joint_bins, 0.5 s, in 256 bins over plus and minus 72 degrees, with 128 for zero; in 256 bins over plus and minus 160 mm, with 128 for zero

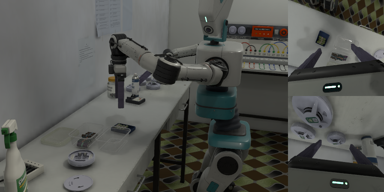R joints 86 85 -97 104 -108 36 -159, 560 -447 71, 70 9 -71, -13 99 0, 122. L joints 110 61 -93 99 102 -103 64, 446 330 187, 0 0 -100, -40 91 0, 128. Torso joints 368. Base. Camera 0 1657 648, 23 -92 -30, -97 -25 2

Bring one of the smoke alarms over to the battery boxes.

127 125 126 124 127 125 129 243 128 128 128 128 128 128 128 255 129 128 128 128
